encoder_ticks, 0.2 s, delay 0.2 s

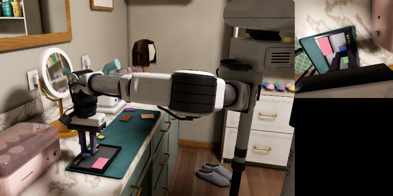R joints -54 105 93 107 76 83 60, 723 6 42, 0 0 -100, 94 -35 0, 23. Torso joints 530. Camera 612 736 444, -10 -95 -30, -99 10 1
1428,3241,3105,3261,2917,2995,2728,23,530

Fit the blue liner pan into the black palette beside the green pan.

1428,3239,3107,3263,2920,2992,2727,20,530
